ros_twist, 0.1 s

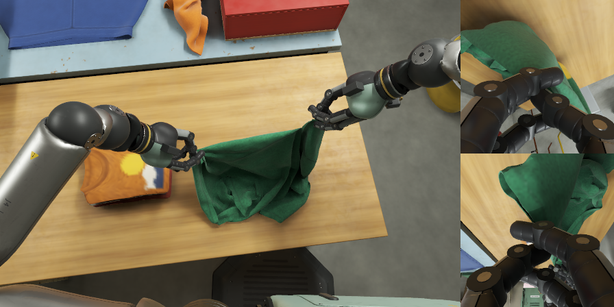R 488 14 274, -3 54 -84, -99 -13 -5, 0, tips 0 4 141, 23 -13 140, 0 16 152, -23 -13 140. L 409 296 205, 6 -54 -84, 90 -34 28, 0, tips 0 3 143, 23 12 140, 0 -11 150, -23 12 140. Base. Camera 196 211 913, 30 0 -95, 3 -100 1

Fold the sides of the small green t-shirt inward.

right_twist: {linear: {x: 0.119, y: 0.016, z: -0.121}, angular: {x: -0.08, y: -0.12, z: -0.04}}
right_gripper: {position: 0.000}
right_thumb: {thumb_x: 0.000, thumb_y: 0.000, thumb_z: 0.000}
right_index: {index_x: 0.000, index_y: 0.000, index_z: 0.000}
right_middle: {middle_x: 0.000, middle_y: 0.000, middle_z: 0.000}
right_ring: {ring_x: 0.000, ring_y: 0.000, ring_z: 0.000}
left_twist: {linear: {x: 0.092, y: 0.013, z: -0.096}, angular: {x: 0.09, y: -0.08, z: -0.13}}
left_gripper: {position: 0.000}
left_thumb: {thumb_x: 0.000, thumb_y: 0.000, thumb_z: 0.000}
left_index: {index_x: 0.000, index_y: 0.000, index_z: 0.000}
left_middle: {middle_x: 0.000, middle_y: 0.000, middle_z: 0.000}
left_ring: {ring_x: 0.000, ring_y: 0.000, ring_z: 0.000}
cmd_vel: {linear: {x: 0.000, y: 0.000}, angular: {z: 0.00}}
